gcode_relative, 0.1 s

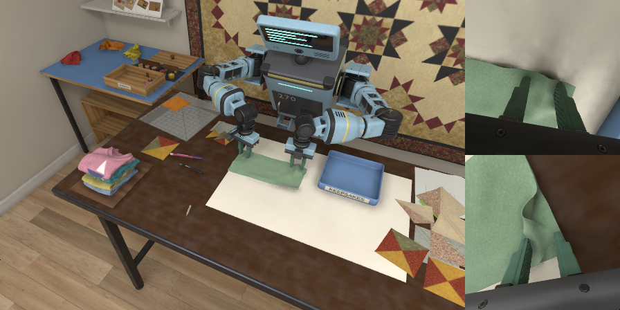R 552 -81 18, 0 -1 -100, -21 -98 1, 30. L 523 146 18, -2 -1 -100, -8 100 0, 32. Base. Camera 1435 329 900, -65 -35 -68, -46 89 -1

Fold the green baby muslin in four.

T1 G91 G1 X0.0 Y-0.1 Z4.0
T2 G91 G1 X-0.1 Y0.1 Z4.0
